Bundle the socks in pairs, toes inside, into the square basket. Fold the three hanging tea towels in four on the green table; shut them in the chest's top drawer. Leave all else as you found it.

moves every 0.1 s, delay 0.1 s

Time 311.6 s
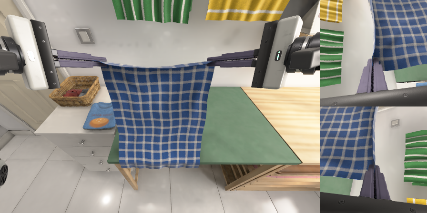C545 R539539347442539572500412548002e615572269 L458539347557539572500588452002e392578274 E500545

R502514524 L502515525499500499500e510508503
R502516525 L502516526499501499500e509506503
R502516525499501499500 L501516526e508505503
R502517525 L501516526499500500500e508504503
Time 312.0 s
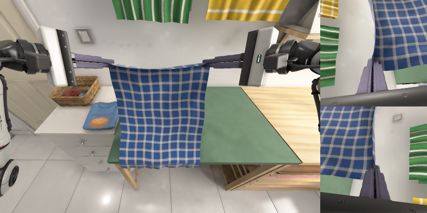C545 R541546358443540572500413549002e612575271 L459546358558540571500587451002e396581275 E500545

R502517526499501500500 L500517526499500500500e508503504
R501518526 L501518526
R500519525 L500519526
R500519525 L500519526
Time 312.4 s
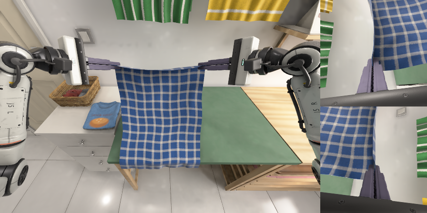C545 R541554369443541571501414550002e608577273 L460554370558541570499587450002e400582277 E500545

R501519525 L500520525
R501519524 L500520525
R500520524e488506506 L500520525
R500520524e487506506 L499520524
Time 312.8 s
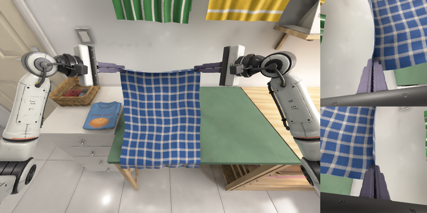C545 R541563381443541571501413550002e603579276 L460563381559541570499587450002e403583279 E500545

R501520524e488503507 L499520524
R501519523 L500519523
R500517523 L500518523
R501515523 L500516523e513498510
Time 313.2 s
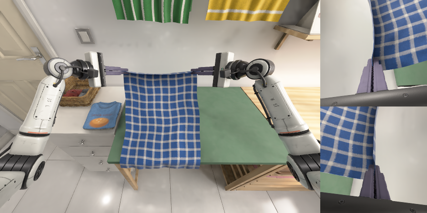C545 R541572391443541571501414550002e598579280 L460572392559541570499587450002e408583282 E500545

R500515522 L500515522
R500514521 L500515522
R500514520 L500513521
R501512519 L499513519
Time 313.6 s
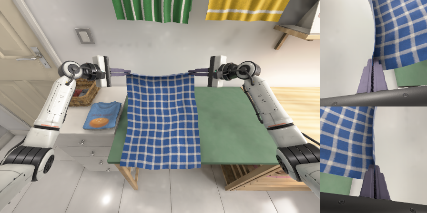C545 R542579401443541571501413550002e593578285 L460579402559541570499587450002e413580287 E500545

R501511517 L500511517
R500506510 L500506510
hold
hold
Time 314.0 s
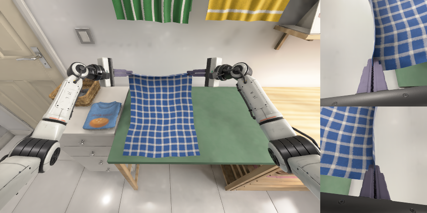C545 R542582407443541572501413550002e590576287 L460582408558541570499587450002e415578289 E500545

hold
hold
R502502507 L500501507
R503502511 L501502512499500500500
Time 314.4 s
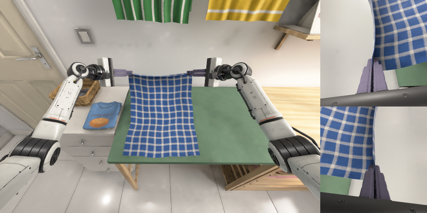C545 R542582407444541572501413550002e590575288 L460582408558541570499587450002e416578290 E500545

R502501505499500500500 L502501506498500500500
R502500495498501499500 L501500495
R502499485 L501499485499500500500
R501500479498500500500 L501500480498500500500
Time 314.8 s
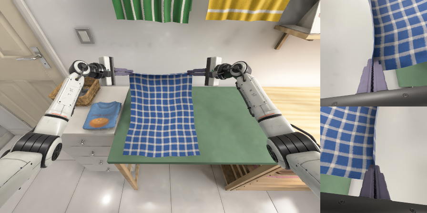C545 R543582408444542571501414551002e591576287 L461583409558542570499586449002e415578290 E500545

R501501475e512512484 L501500475e491514485
R500500471498499501500e513513482 L500500471498501500500e490515483
R500499467498499500500e516512480 L500499468498501500500e488514481
R501499466498500500500 L501499466497500500500e487513480
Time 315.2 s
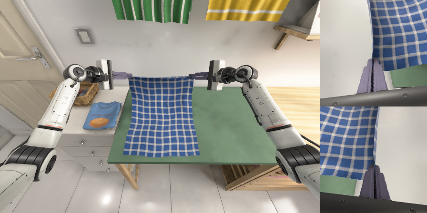C545 R543583396444544570501415553002e597581279 L461583397558544568499584446002e410584282 E500545

R500500467497500500500 L501500466e488511480
R500501469497499500500 L501500468498501500500e489510481
R501502470497499500500 L501502470497501499500
R502504471496499501500 L502504472496501499500
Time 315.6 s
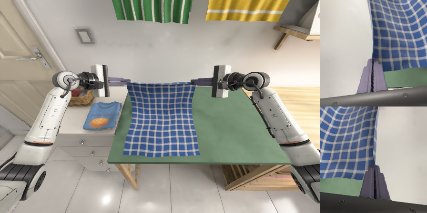C545 R543583381444547569500417556002e604584270 L461582382558546567499583444002e405589273 E500545

R501507472496500501500 L502507472495501500500
R501509472496500500500 L501509472495500500500
R501511472496499500500 L502511472496500500500
R501513472496499500500 L502512472496500500500
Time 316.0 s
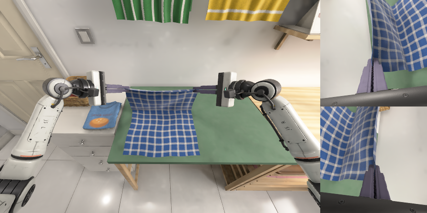C545 R544586368444550566501421561002e609585261 L462586370558550564499579439002e401592265 E500545

R501514474496500500500 L501514473496500500500e495508480
R500514475495500500500 L500515474496501500500e496507481
R500515475495500500500 L500516475496501500500e495505481
R500517476496500500500 L500517476495500500500e495505480
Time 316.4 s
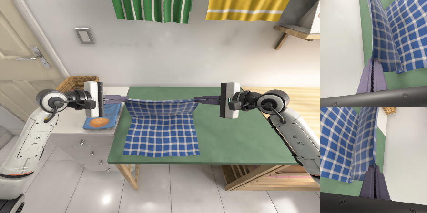C545 R544592357444554563501425566002e613586252 L462592358558554561499575434002e398595256 E500545

R500519477496499500500e504504480 L500518477495500500500
R500521477496499500500 L500520478496500500500
R500522478496500500500 L500522479496500500500
R500521480496500500500 L500522479496500500500
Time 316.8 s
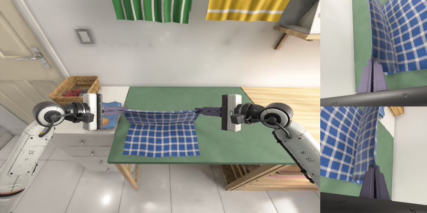C545 R544601346443557559501429570002e615588242 L462600347558557557499571430002e396597246 E500545

R500521481495500500500 L499521480496500500500
R500521482495500500500 L499521482496501501500
R500521483496500499500 L500522483496501501500
R500522484497500499500 L500522484496500500500e502503482
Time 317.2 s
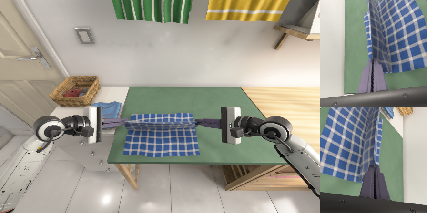C545 R544610338444561556501433574002e616588235 L462610339558561554498567426002e395598238 E500545

R500522485496500500500 L500521485496500500500e503504483
R500521486496500500500 L500521485496500500500
R500521486497500500500 L500521486496500500500
R500521487497500500500 L500521487497500500500
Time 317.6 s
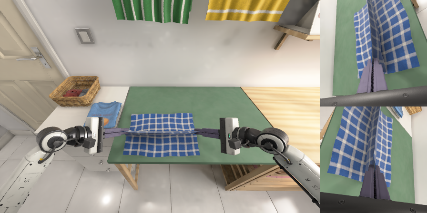C545 R544620331444564552501437578002e617588229 L462620332558564550499563422002e396599230 E500545

R500520488496500500500 L500520488497500500500
R500519489496500500500 L500519489496500500500
R500518490497500500500 L500518490496500500500
R500517491497500500500e496503493 L500516491497500500500
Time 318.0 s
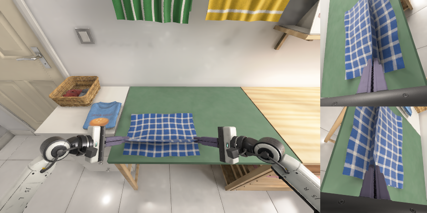C545 R544629326444566549501441581002e616588226 L462628327558566547499559419002e396599226 E500545

R500510494e497503496 L500510495
R500503498
L500500500
hold
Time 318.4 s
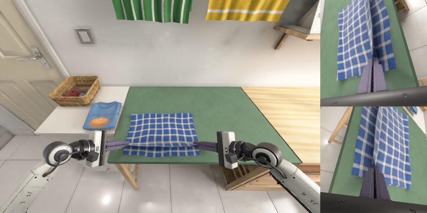C545 R544632324444567548501443582002e615589224 L462632325558567546499557418002e396599225 E500545

hold
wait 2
R500489506501500500500 L500489506501500500500
R500477511502500500500 L500477512503500500500
R499472515503499500500 L500472515503500501500e500500516
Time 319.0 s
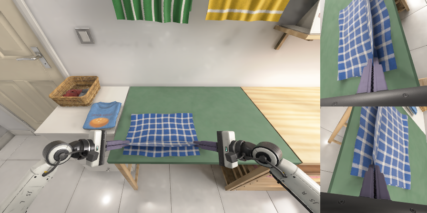C545 R544629326444567549501442581002e616588227 L462628327558566547499558419002e395598227 E500545

R499471517504500500500 L500471517503500500500e501501518
R500470520504500500500 L501471519504500500500
R500470522504500501500 L501471521505500500500
R500471524504500501500 L501471524505500500500
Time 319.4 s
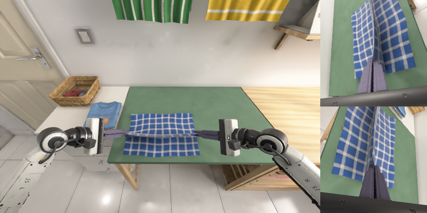C545 R543616334444564552501437578002e617588235 L462615335558564551499563422002e396598237 E500545

R500471525505500500500 L500471526505500500500
R500472527505500500500 L500472528505500499500
R500472530506500500500 L500472530505500499500
R500473532506500500500e490501528 L500473532506499500500e508496530
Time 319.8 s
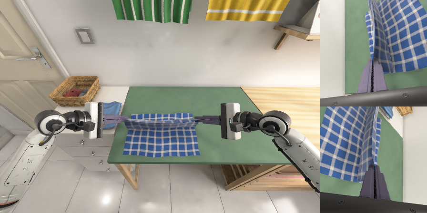C545 R543603345443560557501432573002e615587246 L462603347558560555499568427002e396596250 E500545

R500473534506500500500 L500474534506499500500e510496530
R500477535506500500500 L500478535506500500500e509493529
R500482536506501500500 L500482535506500500500e509492526
R501488536506501500500 L500488535506500500500e510494523
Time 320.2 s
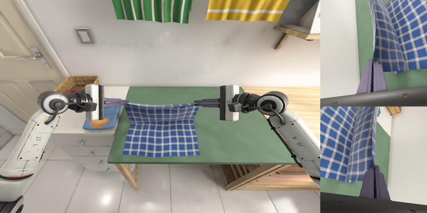C545 R544592361443555561500426567002e610586259 L462592362558555560499574433002e401593263 E500545

R500493534505500500500 L500493535505499500500e510495521
R500496534504500500500 L500496534504499500500e511494520
R501497533504501500500 L500497532504500500500e511493518
R501498531504501500500 L500498530504500500500e511494517
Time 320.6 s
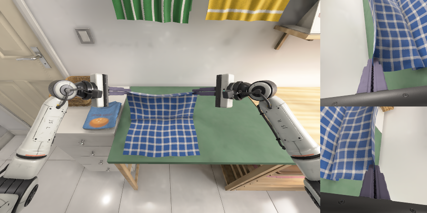C545 R544589376443551565500422562002e604585269 L463589377558551563499578438002e405590272 E500545

R500499527504501500500 L499499527504499500500
R500499516 L500499516
R501499505 L500499505
R501500500500500500500
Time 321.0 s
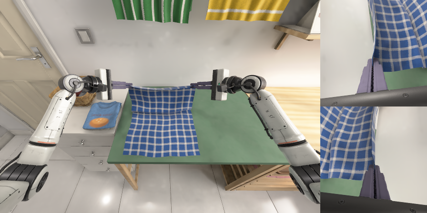C545 R544589386444548567501419559002e601584273 L463589387558548565499581441002e408588276 E500545

hold
hold
R500501492 L500502492499500500500
R500503484499500500500 L500503485
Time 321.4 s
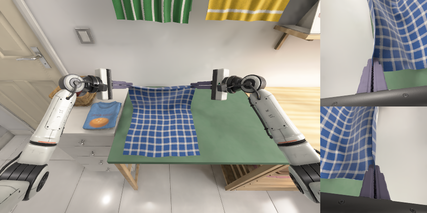C545 R544589385443548567501419559002e601584272 L463589386558548566499581441002e408589275 E500545

R500504481498500500500 L500504482499500500500
R500505481498500500500 L499505481498501500500
R500506481498500500500 L499506481497501499500
R500507480498499500500 L500506480
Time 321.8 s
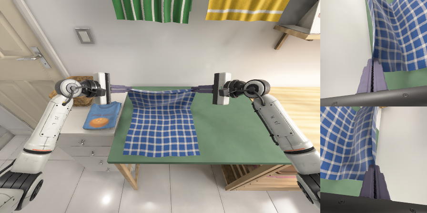C545 R544591377444550566501421561002e605586266 L462591378558550564499579439002e404591270 E500545

R500507480498499500500 L500507480498500500500
R500508480498500500500 L500508480497500500500e497506486
R500509479497500500500 L500510479497500500500e497507485
R500510479497500500500 L500510479498500500500e495506484
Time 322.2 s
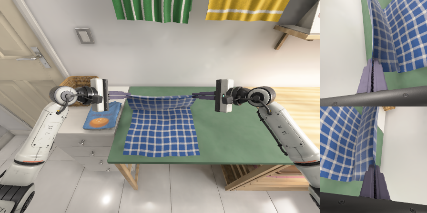C545 R544594368444552564501423564002e609587259 L462594369558552562499577436002e402594263 E500545

R499512479497500500500 L500511480497500500500e495505484
R500513480497500500500 L501513480497501500500
R500515480497499500500e504504484 L500515479497501500500
R500516480497499500500e503504484 L500516479496500500500
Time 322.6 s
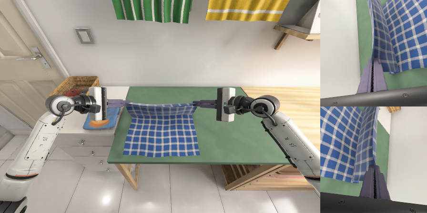C545 R544600359444555562501426567002e611588252 L462600360558555560499574433002e400596255 E500545

R500517480496500500500 L500517480496500500500
R500517480496500500500 L500518480497500500500
R500518480497500500500 L500518480497500500500
R500518480497500500500 L500518481496500500500
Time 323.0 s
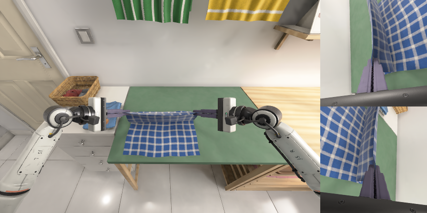C545 R544607349443558559501429571002e613589244 L462607350558558557499571429002e398598246 E500545

R500518481496500500500 L500518481496500500500
R500518481496500500500 L500518481497500500500
R500518481497500500500 L500518482497500500500e501503482
R500518482497500500500 L500517483497501500500
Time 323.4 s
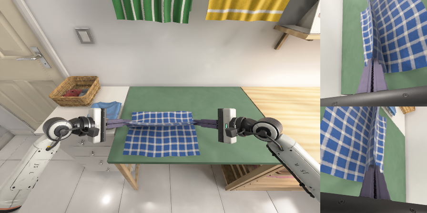C545 R544615341443561556501433574002e615589236 L462615342558561554499567426002e397599238 E500545

R500518484497500500500 L500518483496501500500
R500518484497499500500 L500518483496500501500
R500517483496499499500 L500517483497500500500
R500516483496500500500 L500516483497500500500
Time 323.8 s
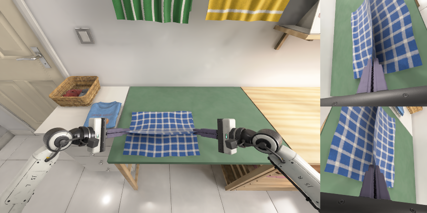C545 R544623333443563553501436577002e616589231 L462623334558564551499563422002e396599231 E500545

R500515483497500500500e499501485 L500515484497500500500
R500514484498500500500 L500513484497500500500
R500513484497500500500 L500512484497500500500
R500511484497500500500 L500512484497500500500
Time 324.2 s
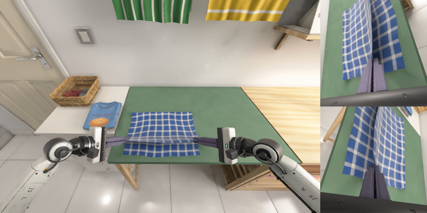C545 R543630326443565550501440580002e616589224 L462630327558566548499560420002e396598225 E500545

R500510484497500500500 L500511484e501500486
R500509486 L499509486498500500500e502500487
R500506492499500500500 L499505492
hold
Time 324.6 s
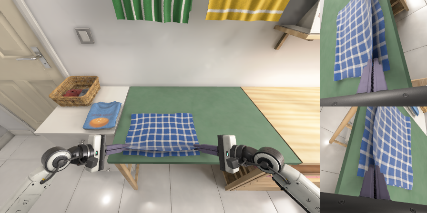C545 R543634320443567548501442582002e616587220 L461634321558567546499557418002e396598220 E500545

hold
hold
hold
R500499501500500500510 L500500501500500500510
R500499501500500500515 L500499501500500500515
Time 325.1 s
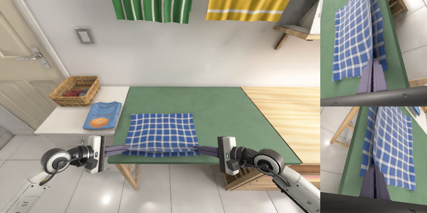C545 R543634319443567548501442582002e616588221 L461634321558567546499557418002e396598220 E500545

R500499502 L501499501
L500499502
R500499501
R500499499 L499500499
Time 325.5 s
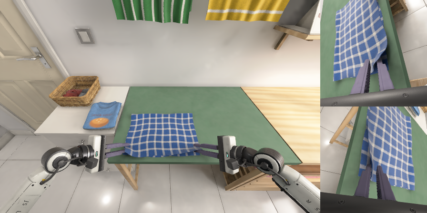C545 R543634320443567548501442582017e616588221 L462634321558567546499557418017e396598220 E500545

R503499496 L497499496
R506500493 L495499493
R507500491 L494499491
R506499490 L493499491
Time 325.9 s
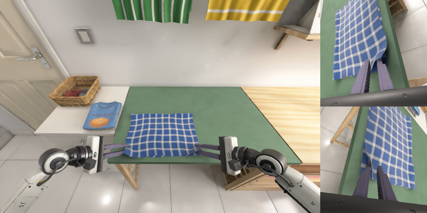C545 R545634318443567548501442582017e618585218 L460634319558567546499557418017e394596217 E500545

R506499491 L493500491
R507500491 L493500491
R507500491 L493499491
R507498491500500500507 L493498492500500500507
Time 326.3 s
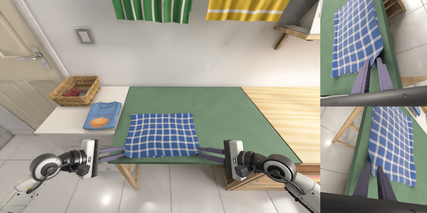C545 R548633314443567548501442582017e621581214 L457633315558567546499557418017e392593213 E500545

R509490493 L492490493
R511482494500500500515 L489482494500500500515
R511478494 L489478494
R510479495 L490479495
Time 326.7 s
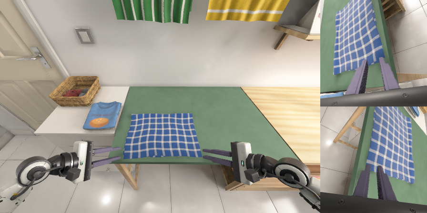C545 R552628310443567548501442582032e625573211 L452628312558567546499557418032e388589210 E500545

R506488498 L494488497
hold
R500500500
hold
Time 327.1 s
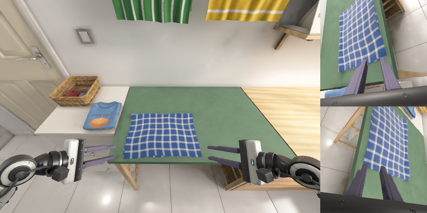C545 R554623309443567548501442582032e627570210 L450623311558567546499557418032e386587209 E500545

hold
hold
R497497509497504500500 L510498503498496500500
R495494518495508500503 L521495507495491500503
R494493522494509499500 L525494509494489500500e519523520
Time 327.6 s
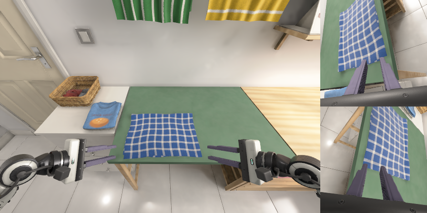C545 R554622312445568548504445583032e626573215 L454623312556568547503555417032e389590213 E500545

R493493522494509499500 L526495508494489500500
R493492522494510500500 L527495507494488500500
R493493523493511500500 L527494507494487500500
R493493523493511500500 L528494506493487500500
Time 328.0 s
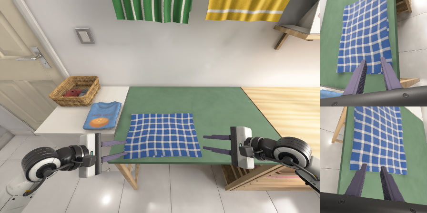C545 R551619322453573549517453587035e622582229 L465620315547573550518547414035e401601223 E500545

R492493523493511500503 L529495505493487499503
R492494522493511500500 L529496504493486499500e544518526
R492494521493512500500 L529496503492486500500e537512532
R492495519493512499500 L530496503492486500500e508497550
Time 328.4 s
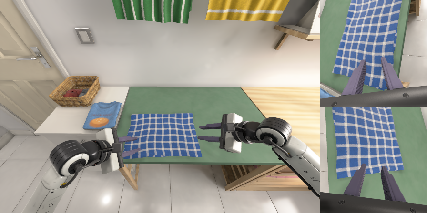C545 R547616332462579548532463587038e614589245 L478618317537578550537537415038e418609236 E500545

R491496518492512499503 L529497502492486499503e489484564
R491496515492513500500 L527499501492485499500e496481563
R493497511493512500500 L524499501493486500500e509483552
R496498506496507499500 L515499500495492500500e501481539
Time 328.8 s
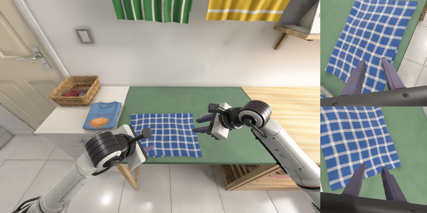C545 R544614339471585544549473583041e604591258 L491617318525584548556528422041e418602262 E500545

Le484478529
R500500500500500500500 L500500500499500499500e477475525
Le479473524
Le481472523
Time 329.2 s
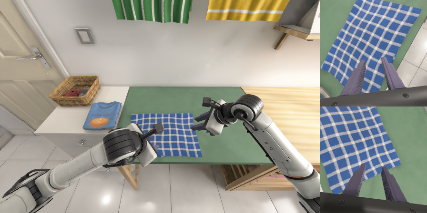C545 R543614341473586543552475582041e603591260 L494617318523585548560526424041e411591275 E500545

Le483471522
Le486469522
L500500499e488468521
Le490468519
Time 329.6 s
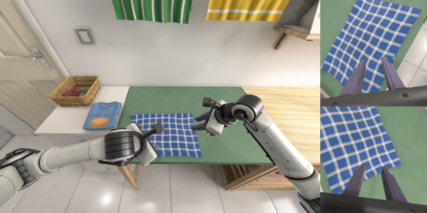C545 R543614341473586543552475582041e603591260 L494617318523585547560526424041e405578285 E500545

Le493467518
Le495466517
Le497466516
Le499466515
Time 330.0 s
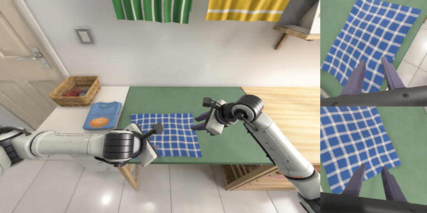C545 R543614341473586543552475582041e603592260 L493617318523585547559526424041e403563292 E500545

Le501465514
Le504462514
Le505463512
Le507463510
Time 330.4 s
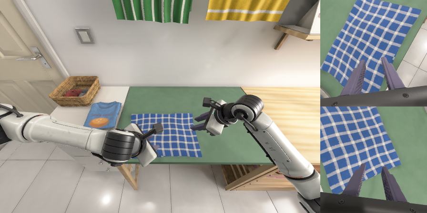C545 R543614341473586543552475582041e603591260 L494616318524585547559526424041e404547298 E500545

R498500501499502500500 L504500500498497500500e514469511
R495500503495507500500 L514500500495491500500e529484514
R492500504493512500500 L523500500493487500500
R492500503492513499500e486496522 L525500498492485500500
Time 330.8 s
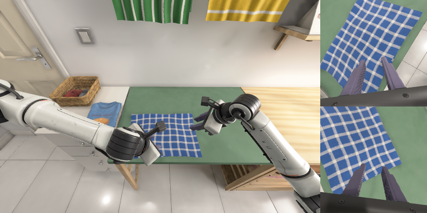C545 R541614341476588541558479579041e598592265 L498617318519587545566522429041e416539304 E500545

R492500502492513499500e491490523 L525501495491484499500
R493501502492513500500e492489521 L524501494492484499500
R493503501491513500500e492489520 L523502493492485500500
R492503501491513500500e492488519 L523503490492485500500
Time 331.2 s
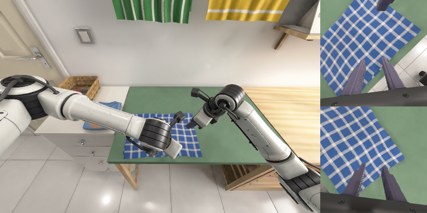C545 R538615342485593534573488567041e595587274 L508617316510592537582514445041e431542307 E500545

R492503501492512500500e492489517 L522503488492485500500
R493504501492512499500e492489516 L521503487493485499500
R492505501492512500500e492489516 L520504486493485499500
R493505502493512500500e493489514 L519504485493486499500
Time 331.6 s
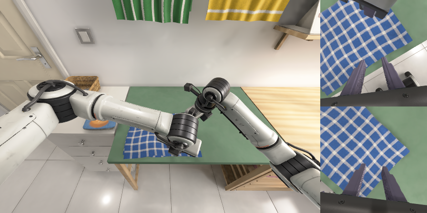C545 R535617343491597523585495553041e591582282 L518619310502596527593508464041e445547307 E500545

R494506501493512500500e493489513 L518505484493486500500
R494506501493512500500e493489512 L518505483493486500500
R494507501493511500500e493490511 L516505483493487499500
R494507500493510500500e493490510 L515505482493488499500
